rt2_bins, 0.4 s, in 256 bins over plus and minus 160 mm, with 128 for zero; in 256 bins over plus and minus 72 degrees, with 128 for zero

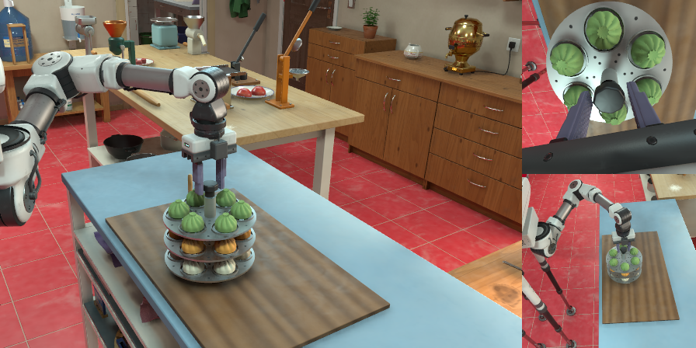R 653 -40 213, 0 -1 -100, 100 2 0, 45. Base. Camera 68 -922 706, 58 71 -40, 78 -62 4

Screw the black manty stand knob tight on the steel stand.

0 128 128 128 128 128 128 197 128 128 128
